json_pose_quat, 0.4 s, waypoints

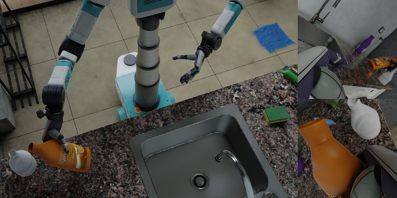R 536 -561 1074, 90 20 -38, -14 -69 -71, 54, tips 13 13 123, 20 81 123, 3 82 123, -13 81 119, -28 76 107. L 307 29 1029, -11 -98 -14, -99 11 0, 93, tips 15 10 122, 21 -104 119, 4 -105 123, -13 -106 120, -28 -101 99. Camera 1021 -416 2249, -44 19 -88, 35 94 2
{"right": {"position": [0.536, -0.561, 1.074], "rotation": [0.287, -0.787, 0.266, -0.478], "gripper": 0.054, "thumb": [0.013, 0.013, 0.123], "index": [0.020, 0.081, 0.123], "middle": [0.003, 0.082, 0.123], "ring": [-0.013, 0.081, 0.119], "little": [-0.028, 0.076, 0.107]}, "left": {"position": [0.307, 0.029, 1.029], "rotation": [0.489, 0.502, -0.564, 0.437], "gripper": 0.093, "thumb": [0.015, 0.010, 0.122], "index": [0.021, -0.104, 0.119], "middle": [0.004, -0.105, 0.123], "ring": [-0.013, -0.106, 0.120], "little": [-0.028, -0.101, 0.099]}}

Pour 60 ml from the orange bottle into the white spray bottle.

{"right": {"position": [0.530, -0.595, 1.070], "rotation": [0.344, -0.715, 0.364, -0.488], "gripper": 0.039, "thumb": [0.021, 0.059, 0.103], "index": [0.020, 0.052, 0.118], "middle": [0.004, 0.064, 0.119], "ring": [-0.012, 0.072, 0.119], "little": [-0.028, 0.076, 0.108]}, "left": {"position": [0.306, 0.030, 1.029], "thumb": [0.015, 0.009, 0.122]}}
